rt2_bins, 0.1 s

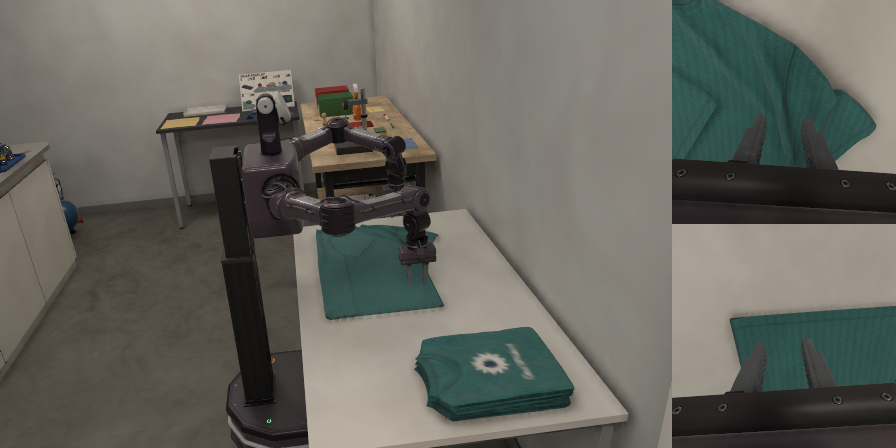R 480 -342 104, 0 0 -100, -100 0 0, 36. L 520 191 105, 0 0 -100, 100 0 0, 36. Base. Camera 131 -1911 1048, 6 91 -41, 99 -10 -7

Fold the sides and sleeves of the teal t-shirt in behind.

0 131 128 125 128 128 128 164 134 126 126 128 128 128 164 128 128 128
